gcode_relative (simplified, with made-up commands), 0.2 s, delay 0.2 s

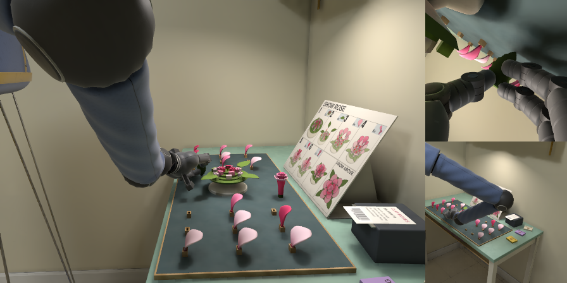R 665 -7 863, 61 72 -33, -76 41 -50, 4, tips 0 -12 176, 15 16 178, -15 12 176. Base. Camera 435 -926 1174, 28 93 -23, 96 -29 -2

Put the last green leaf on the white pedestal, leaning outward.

G91 G1 X-2.2 Y-3.2 Z-3.0 A0.0 B0.0 C0.0 S0.0
